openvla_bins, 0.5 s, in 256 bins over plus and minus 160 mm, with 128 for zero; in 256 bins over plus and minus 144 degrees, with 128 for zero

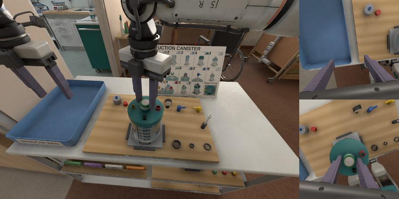R -14 6 385, 0 71 70, 83 39 -39, 44. L -325 -19 389, 0 71 71, 100 5 -5, 88. Base. Head 3 45. Camera 505, 0 -71 -71

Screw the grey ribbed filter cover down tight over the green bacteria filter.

129 126 126 128 128 128 87 130 128 130 128 128 128 127 128 128 128 128 128
